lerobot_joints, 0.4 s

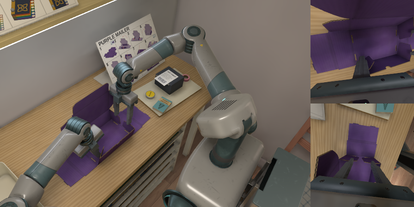R joints 106 37 -109 113 -78 74 -13, 542 -156 82, -4 6 -100, -100 9 4, 69. L joints 80 33 -83 115 86 -79 78, 520 44 33, -2 -28 -96, -6 -96 28, 0. Torso joints 606. Base. Camera 10 509 1097, 33 -60 -73, -81 -57 10
{"right_j1.pos": 106.3, "right_j2.pos": 37.3, "right_j3.pos": -109.0, "right_j4.pos": 112.6, "right_j5.pos": -78.2, "right_j6.pos": 74.3, "right_j7.pos": -13.4, "right_grip.pos": 54, "left_j1.pos": 79.8, "left_j2.pos": 32.6, "left_j3.pos": -83.2, "left_j4.pos": 115.0, "left_j5.pos": 86.1, "left_j6.pos": -78.9, "left_j7.pos": 77.6, "left_grip.pos": 0, "t1.pos": 606.1, "forward.pos": 0.0, "left.pos": 0.0, "turn_left.pos": 0.0}

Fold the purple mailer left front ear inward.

{"right_j1.pos": 104.8, "right_j2.pos": 37.1, "right_j3.pos": -109.9, "right_j4.pos": 112.1, "right_j5.pos": -79.0, "right_j6.pos": 73.7, "right_j7.pos": -13.8, "right_grip.pos": 57, "left_j1.pos": 79.4, "left_j2.pos": 31.7, "left_j3.pos": -83.3, "left_j4.pos": 112.9, "left_j5.pos": 83.6, "left_j6.pos": -78.0, "left_j7.pos": 76.0, "left_grip.pos": 0, "t1.pos": 604.8, "forward.pos": 0.0, "left.pos": 0.0, "turn_left.pos": 0.0}
